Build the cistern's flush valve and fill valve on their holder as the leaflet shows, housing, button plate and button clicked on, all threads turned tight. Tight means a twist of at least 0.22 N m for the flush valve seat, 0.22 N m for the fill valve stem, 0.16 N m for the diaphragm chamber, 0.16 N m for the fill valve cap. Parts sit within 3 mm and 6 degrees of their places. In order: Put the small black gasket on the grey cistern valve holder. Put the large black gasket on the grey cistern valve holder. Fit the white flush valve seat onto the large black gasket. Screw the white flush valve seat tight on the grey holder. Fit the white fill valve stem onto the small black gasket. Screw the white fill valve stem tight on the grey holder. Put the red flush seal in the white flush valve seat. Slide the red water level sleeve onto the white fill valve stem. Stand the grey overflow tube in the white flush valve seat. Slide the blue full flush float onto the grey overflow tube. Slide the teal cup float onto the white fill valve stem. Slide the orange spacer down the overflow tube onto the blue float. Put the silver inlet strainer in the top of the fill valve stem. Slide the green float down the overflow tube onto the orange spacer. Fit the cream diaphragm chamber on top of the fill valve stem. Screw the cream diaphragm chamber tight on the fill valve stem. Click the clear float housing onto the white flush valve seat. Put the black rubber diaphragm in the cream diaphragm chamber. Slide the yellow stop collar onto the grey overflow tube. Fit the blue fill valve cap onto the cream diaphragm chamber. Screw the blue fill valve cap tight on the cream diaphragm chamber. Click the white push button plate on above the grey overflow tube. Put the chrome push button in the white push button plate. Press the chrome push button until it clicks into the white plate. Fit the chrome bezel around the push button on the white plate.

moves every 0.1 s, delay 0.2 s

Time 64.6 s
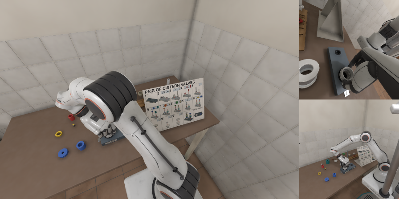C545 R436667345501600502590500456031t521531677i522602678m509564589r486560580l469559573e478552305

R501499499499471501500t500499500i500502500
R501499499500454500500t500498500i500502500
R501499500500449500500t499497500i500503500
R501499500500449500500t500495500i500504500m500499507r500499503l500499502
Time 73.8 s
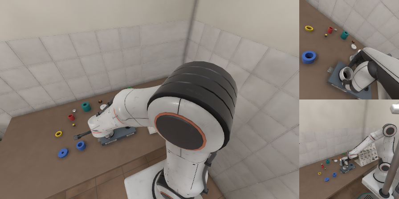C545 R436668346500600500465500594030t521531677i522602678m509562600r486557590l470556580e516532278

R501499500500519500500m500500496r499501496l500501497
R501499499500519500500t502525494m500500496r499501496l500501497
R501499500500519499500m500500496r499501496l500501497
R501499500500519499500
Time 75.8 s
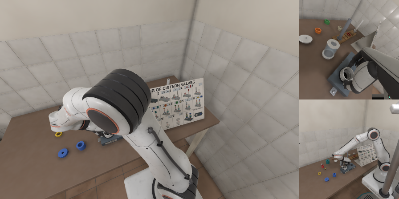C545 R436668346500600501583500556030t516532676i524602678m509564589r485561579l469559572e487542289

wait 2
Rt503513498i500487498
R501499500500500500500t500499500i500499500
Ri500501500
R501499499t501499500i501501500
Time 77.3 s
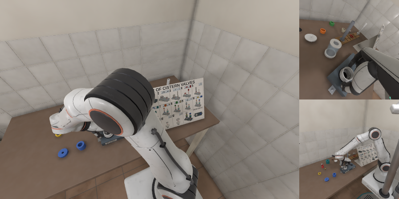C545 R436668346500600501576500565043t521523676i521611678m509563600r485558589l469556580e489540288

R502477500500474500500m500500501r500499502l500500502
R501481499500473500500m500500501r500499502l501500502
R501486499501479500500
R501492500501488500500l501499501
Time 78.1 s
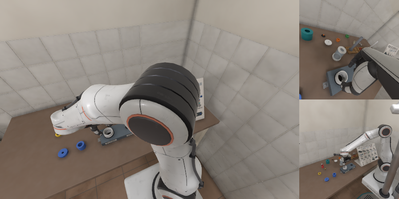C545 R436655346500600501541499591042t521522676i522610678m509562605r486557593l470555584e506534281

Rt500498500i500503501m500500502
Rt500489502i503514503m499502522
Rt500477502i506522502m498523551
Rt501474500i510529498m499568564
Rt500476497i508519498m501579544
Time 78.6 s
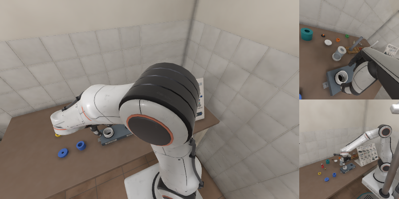C545 R436655346500600501542499591056t521514678i523621680m508562622r486557594l470555584e506534281

Rt500485497i505511498m502551515
Rt500492498i502505499m502525501
hold
hold
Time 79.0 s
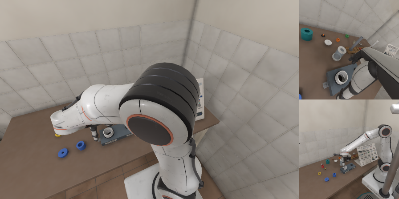C545 R436655346500600501542499591135t521486676i533645678m508641678r486557594l470555584e506534281

hold
hold
R501486500
R502472501t500508502i500497501m500497500
R505460504500499501500t500513502i500492501m500492500
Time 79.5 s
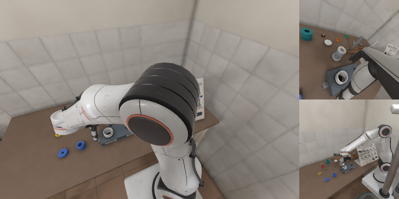C545 R436655346500600501542499591136t522485675i533647678m509649678r486557594l470555584e506534281

R510455509499498500500t500515501i500489500m500489500
R517452515t500511500i500491499m500489500
R522456520500498500500t500509499i501492499m500488500
R527461525500498500500t499511500i501489500m500488500
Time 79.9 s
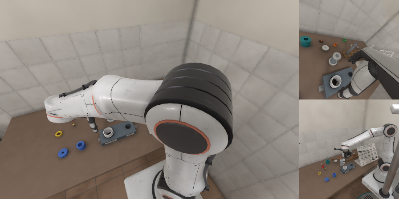C545 R439637348499600500540500592116t522500677i533636679m509639678r486557594l470555584e515532277

R531465529500498499500t499512500i500488500m500488500
R535470531501497499500t500512500i500488500m500488500
R537475533501497499500t500509500i500488500m500488500
R538480534501498499500t500509500i500488500m500488500
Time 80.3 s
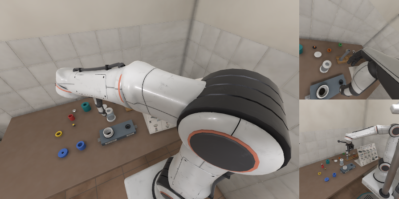C545 R450620360499600500537501593088t521513677i534622678m509623678r486557594l470555584e526531273

R538482535501498499500t500509500i500488500m500488500
R539485536501497500500t500509500i500488500m500488500
R540488536501497500500t500509500i500488500m500487500
R541491537501498499500t500510500i500488500m500487500
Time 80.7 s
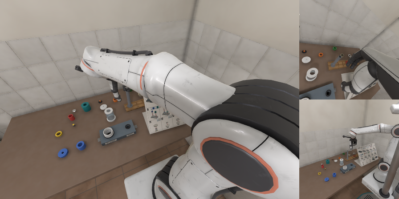C545 R466612374499600499532501595060t521525677i534606678m509607678r486557594l470555584e530531268

R540492538502498499500t500510500i500494500m500494500
R540495538502497499500t500501500i500499500
R541497537502497500500t501505499i499495499m500495499r500500499l500501499
R542499537501498500500t500502500i500498500m500497500r500500501l500501500
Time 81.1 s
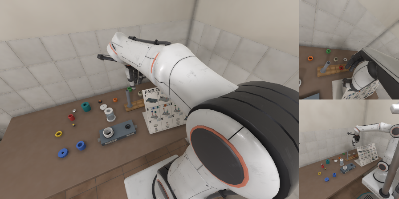C545 R483608390499600499528501596035t521537677i534593678m509594678r486557594l470555584e528531268

R542500538501498499500t500505499i500498499m500498499r501500500
R541503538502497499500t501513497i499494499m500495498r500500497l500500498
R540504537502497500500t500501500i500500501m500499500r499500500l500499500
R540506537502498500500t500505499i500498500m500497500r500500499l501500499
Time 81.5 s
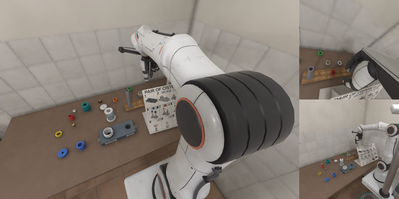C545 R500607407499600499523502597029t521541676i534591677m509591677r486557594l470556584e525531274

R540509537501498499500t499495501i501504500m500503501r500500502l501500502
R540512536501497499500t500497501
R539514535502497500500m500503501
R537518534502498500500t500498501
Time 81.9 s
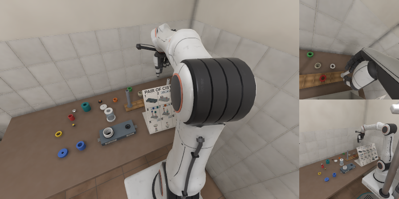C545 R517610423499600498518502598024t521544675i534590677m509590677r486557593l470556584e524532287

R535523532501498500500
R528527525501498500500
R520529518502498500500
R510527509
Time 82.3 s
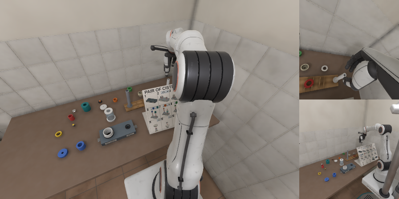C545 R532618437499600498514502599029t521541677i534592678m509591678r486557594l470556585e527536302

R504523502
R500513499501500499500
R499504499
hold
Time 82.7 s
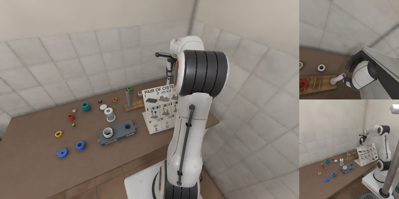C545 R536629441499600499513501599029t521541677i534592678m509591678r486557594l470556585e529539308

hold
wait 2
R499499498
hold
hold
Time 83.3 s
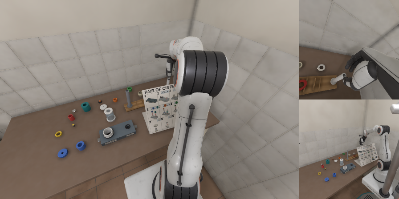C545 R536629441499600500512500599029t521541677i534592678m509591678r486557594l470556585e529539309

hold
R500508498
R500516498
R500519498
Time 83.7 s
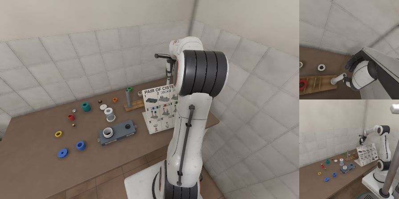C545 R536629441499600500512500599029t521541677i534592678m509591678r486557594l470556585e529539308

R500515499t500504500i500499501m500497500
R500511499t500506500i500497501m500494500
R500508498t500506500i500495500
R500504498t500505500i500493500m500494500
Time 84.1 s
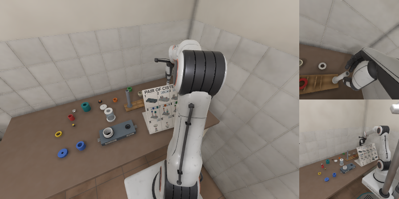C545 R536636441499600500512500599028t521542677i534592678m509591678r486557594l470556585e529540310

Rt500505500i500494500m500494500
Rt500500499i500494500m500499500
Rt500500499i500493499m500500499
Rt500506498i499497499m500496498l500500499
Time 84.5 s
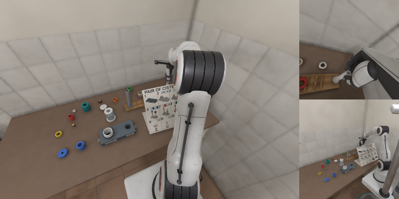C545 R536639441499600500513500599015t522548677i534585679m509584679r486557594l470556585e529540311

Rt501515496i499496498m499492497r500501496l500500497
R500496499t501514497i499498499m499494498r500500496l501500496
R500482499t501513497i499495498m500494498r500500496l501501496
R499467498500499500500t501514496i498494498m500493497r500500496l501501496
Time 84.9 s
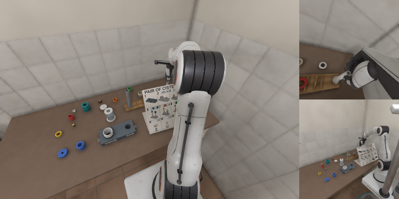C545 R536639441499600500513500599013t521548676i534582678m509582678r486557593l470556584e529540311

R492464494500492500500t501516495i498492497m500491496r500500496l501501496
R482470488500485500500t502518495m499490496r500501496l500501497
R469479479500478500500t502520494i498491497m499489496r500501496l500501497
R459483471500474500500i498491497r500501496l500501497
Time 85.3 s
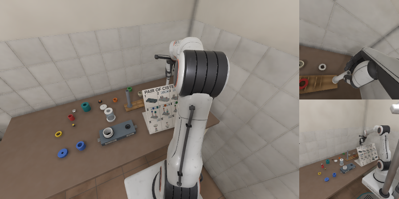C545 R534628440500600500508500600012t522549676i534582678m509583678r486557587l470557578e528538307

R451486466499471501500t502520493i498490497m500489495r500501496l500501497
R448488463499469501500l500501497
R448490461499468501500r499502498l500501498
R449490459498468501500
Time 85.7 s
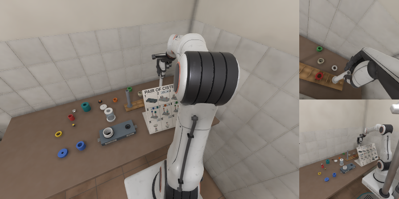C545 R518621429501600500471500596011t522550677i534582678m509582678r486558582l469558574e527535298

R450491458498467502500
R451491457498465502500t501520494r500502499
R452493454498462502500
R454494452498460501500
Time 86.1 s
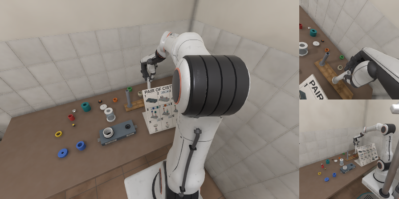C545 R496616412502600501430500571011t522550676i534582678m509582678r486560580l469559572e525533290

R458495451497459501500
R463496450497457501500
R470500452497457501500
R475502452497456501500
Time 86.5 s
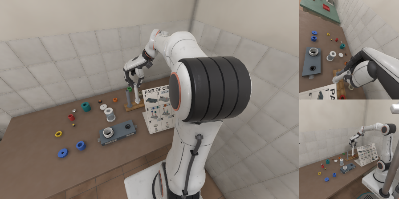C545 R477614391501600502402501520011t522550677i534582678m509582678r486561579l469559572e523533288

R482506455496457500500
R487511457496458500500
R493521463497459500500
R498529470497463499500
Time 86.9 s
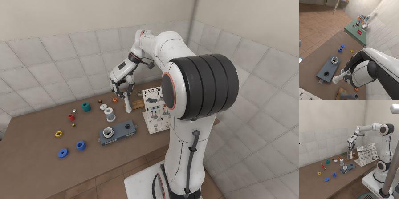C545 R466614371500600503410502456011t522550677i534582678m509582678r486561579l469559572e520533291

R501531481497475499500
R501527491497488499500
R501516498498496500500
R501506499498499500500
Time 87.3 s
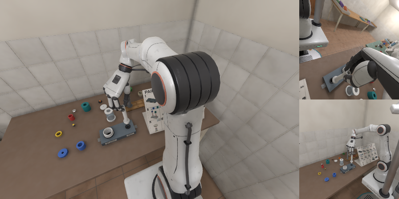C545 R464625358500600502444502417011t522550677i534582678m509582678r486561579l469559572e516535296

R502500499
hold
hold
hold
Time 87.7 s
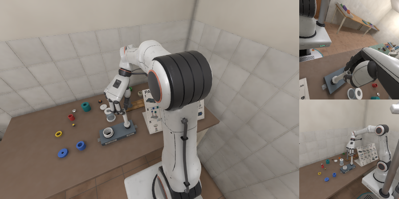C545 R464630358500600500447500415011t522550677i534582678m509582678r486561579l469559572e515536298

hold
R502499500
hold
hold
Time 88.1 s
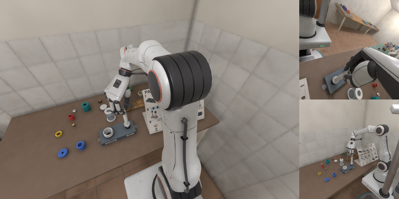C545 R464630358500600500447500415011t522550677i534582678m509582678r486561579l469559572e515536298

hold
R501501499m499488494
R501503500501500500500
R501504500
R501504500
